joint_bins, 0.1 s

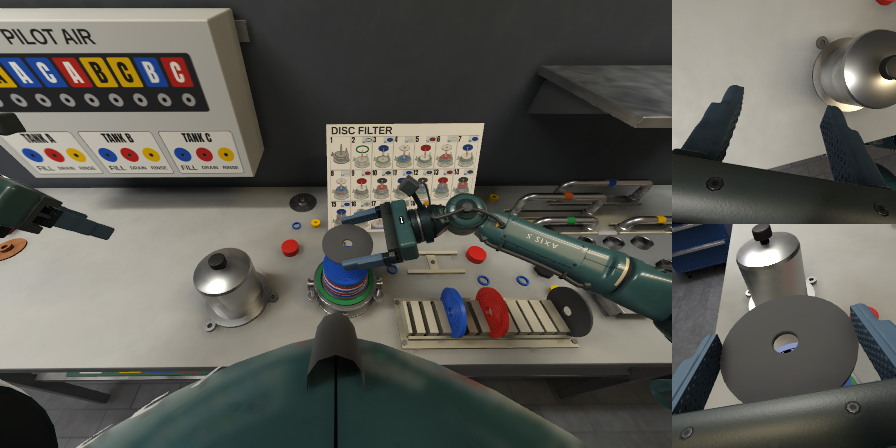R joints 49 49 -66 108 -59 40 -65, 412 -25 187, 1 94 -35, 100 0 1, 97. L joints 131 100 -116 123 -88 81 0, 379 398 271, 38 -17 -91, -42 -91 0, 61. Torso joints 492. Base. Head 0 47. Camera 109 0 560, 68 0 -73, 0 -100 0

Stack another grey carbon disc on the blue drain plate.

127 128 128 128 128 128 127 202 128 128 128 128 128 128 128 140 128 128 128 128 128 128
